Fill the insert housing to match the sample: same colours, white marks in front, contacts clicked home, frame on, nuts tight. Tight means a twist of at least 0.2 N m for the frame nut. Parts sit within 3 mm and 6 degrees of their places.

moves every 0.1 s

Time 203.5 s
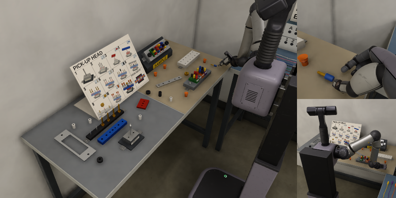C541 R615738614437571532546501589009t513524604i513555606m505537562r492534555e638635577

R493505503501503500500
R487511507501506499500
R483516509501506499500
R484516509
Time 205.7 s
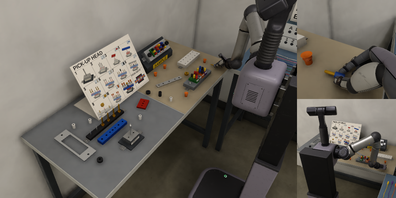C541 R609743617439571536551500586001t514530604i514549606m505537559r492534553e633641580

R498501499e435502494
Rm500500497r500500498e431507490
Re431512486
Ri500488496m500500498r500501498e430517481
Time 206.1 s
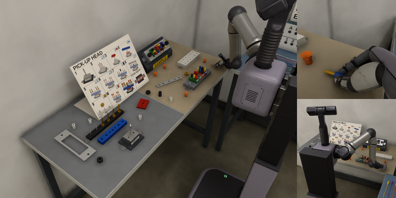C541 R609743617439571536551500586000t514530605i514549607m505537556r492534550e612642578

Re434523478
Re436528474
R498497499e445525473
R498483499t500509497m500501499r500501499e462505474
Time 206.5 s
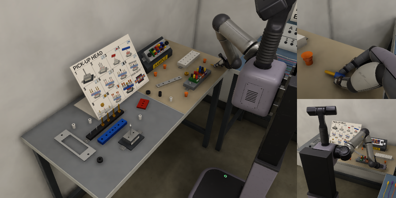C541 R609743617439571536551500586001t513529605i513549607m505537555r492535549e592649570

R498466499
R500450499t501508498i502491498
R500444497500500499500t501507498i501492498m500500501r500500501
R496448494499501497500m500499502
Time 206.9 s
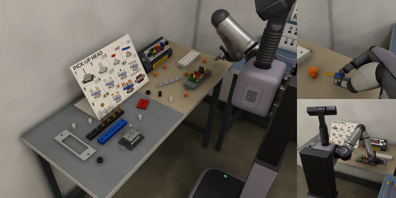C541 R609728617440571536551500586001t512529605i513548607m505538555r492536549e588640562

R492457490497501494500r500499502e493458459
R487470487493501488500m500500502e487466452
R484480484490501483500e484474449
R481488482487501480500e484480448
